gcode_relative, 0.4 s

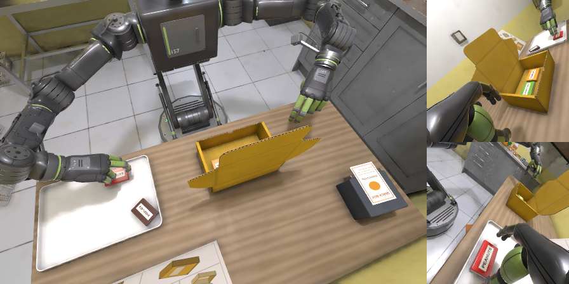R 505 -374 876, 1 1 -100, 4 100 1, 93, tips 16 -7 124, 24 100 125, 7 101 125, -10 40 66, -22 39 59. L 546 225 960, 22 -23 -95, -67 67 -32, 57, tips 15 -11 124, 24 -83 125, 7 -83 125, -10 -40 66, -21 -39 59. Base. Camera 791 -144 1447, -43 17 -89, 35 94 1

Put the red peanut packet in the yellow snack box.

T1 G91 G1 X-1.2 Y1.6 Z-8.5 A0.0 B0.0 C0.0 S92.8
T2 G91 G1 X0.0 Y0.0 Z0.0 A0.0 B0.0 C0.0 S56.4
